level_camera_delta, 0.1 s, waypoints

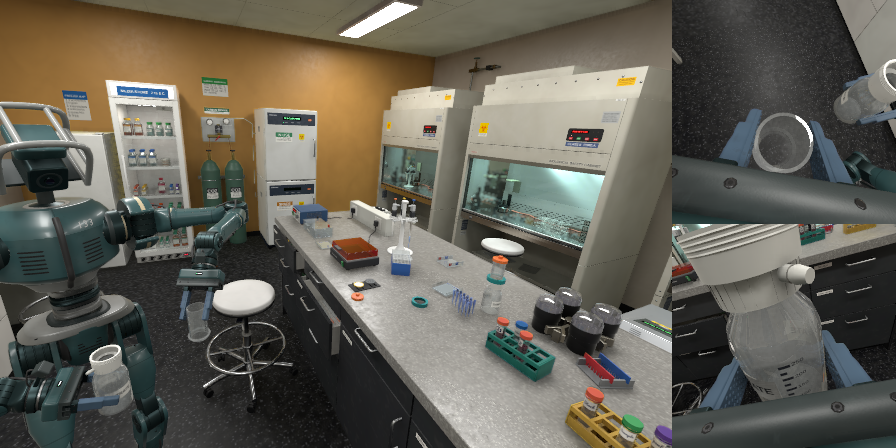R -505 618 587, 88 24 40, 41 1 -91, 68. L -355 490 701, 2 73 -68, -100 1 -1, 47. Base. Camera 1616, 1 30 95, 100 -4 0

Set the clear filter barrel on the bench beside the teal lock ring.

R500499500500500500490 L500500501500501500494 B576499535
